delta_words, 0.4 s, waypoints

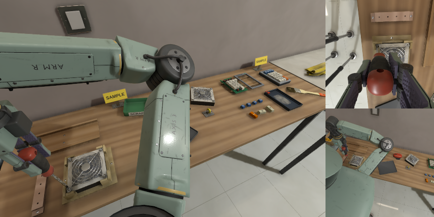R -293 326 163, 0 100 0, -35 0 94, 31. Base. Head -20 44. Camera 538, 0 69 72, 100 0 0

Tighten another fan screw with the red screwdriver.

R right 1 up 1 near 5 ccw 55 close 9 B500500500
